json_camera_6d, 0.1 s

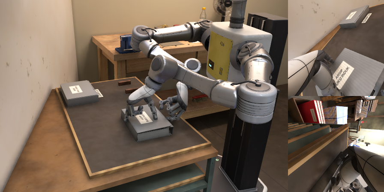R 80 74 1157, -83 55 12, 32 63 -71, 29, tips 15 20 122, 16 81 123, 7 47 80, -11 43 71. L -12 86 1103, 12 90 42, 99 -12 -4, 70, tips 9 6 133, 16 -113 134, 7 -47 80, -11 -43 71. Base. Camera 605, 2 -91 -42
{"right": {"position": [0.080, 0.074, 1.157], "rotation": [0.468, 0.545, 0.695, 0.315, 0.632, -0.708], "gripper": 0.029, "thumb": [0.015, 0.020, 0.122], "index": [0.016, 0.081, 0.123], "middle": [0.007, 0.047, 0.080], "ring": [-0.011, 0.043, 0.071]}, "left": {"position": [-0.012, 0.086, 1.103], "rotation": [-0.018, -0.416, 0.909, 0.992, -0.121, -0.036], "gripper": 0.070, "thumb": [0.009, 0.006, 0.133], "index": [0.016, -0.113, 0.134], "middle": [0.007, -0.047, 0.080], "ring": [-0.011, -0.043, 0.071]}, "base": [0.000, 0.000, 0.000]}

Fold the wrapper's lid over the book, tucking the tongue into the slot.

{"right": {"position": [0.079, 0.075, 1.158], "rotation": [0.470, 0.544, 0.695, 0.315, 0.632, -0.708], "gripper": 0.029, "thumb": [0.015, 0.020, 0.122], "index": [0.016, 0.082, 0.124], "middle": [0.007, 0.047, 0.080], "ring": [-0.011, 0.043, 0.071]}, "left": {"position": [-0.011, 0.089, 1.106], "rotation": [-0.019, -0.405, 0.914, 0.996, -0.090, -0.020], "gripper": 0.069, "thumb": [0.010, 0.006, 0.134], "index": [0.016, -0.112, 0.135], "middle": [0.007, -0.048, 0.080], "ring": [-0.011, -0.043, 0.071]}, "base": [0.000, 0.000, 0.000]}
